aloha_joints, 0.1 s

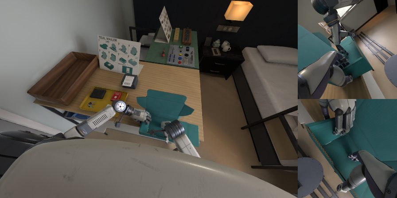R joints -8 12 -40 119 -4 -90 22, 298 -56 916, -31 -14 -94, 90 29 -33, 96, tips 15 -9 123, 21 106 124, 4 106 125, -13 107 122, -28 104 102. L joints 2 36 -32 108 74 -61 -65, 343 96 927, 1 -20 -98, -1 98 -20, 27, tips 16 -27 122, 21 -67 124, 4 -71 124, -13 -73 122, -28 -75 109. Torso joints 904. Base. Head 11 57. Camera 113 15 1602, 53 11 -84, 20 -98 0
[0.026, 0.635, -0.566, 1.878, 1.291, -1.066, -1.140, 0.28, 0.016, -0.027, 0.122, 0.021, -0.067, 0.124, 0.004, -0.071, 0.124, -0.013, -0.073, 0.122, -0.028, -0.075, 0.109, -0.140, 0.215, -0.695, 2.079, -0.075, -1.566, 0.389, 1.00, 0.015, -0.009, 0.123, 0.021, 0.106, 0.124, 0.004, 0.106, 0.125, -0.013, 0.107, 0.122, -0.028, 0.104, 0.102, 0.904, 0.000, 0.000, 0.000, 0.199, 1.001]

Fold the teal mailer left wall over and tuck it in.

[0.035, 0.619, -0.575, 1.858, 1.290, -1.066, -1.144, 0.31, 0.016, -0.026, 0.123, 0.021, -0.072, 0.125, 0.004, -0.074, 0.125, -0.013, -0.073, 0.122, -0.028, -0.075, 0.109, -0.123, 0.205, -0.683, 2.026, -0.021, -1.590, 0.367, 1.00, 0.015, -0.007, 0.124, 0.021, 0.105, 0.124, 0.009, 0.120, 0.124, -0.012, 0.107, 0.122, -0.028, 0.104, 0.103, 0.903, 0.000, 0.000, 0.000, 0.199, 1.001]
